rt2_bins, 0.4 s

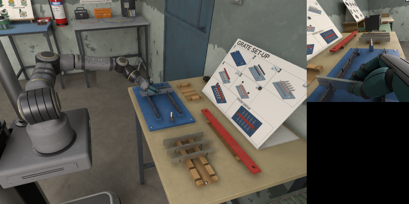R 507 194 906, 77 -5 -63, -6 -100 1, 0, tips 13 33 105, 21 46 106, 6 46 105. Base. Camera 260 -593 1408, 23 79 -57, 96 -28 -1

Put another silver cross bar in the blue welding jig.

0 128 128 127 129 126 126 255 129 129 127 128 128 128 128 128 128 128 128 128
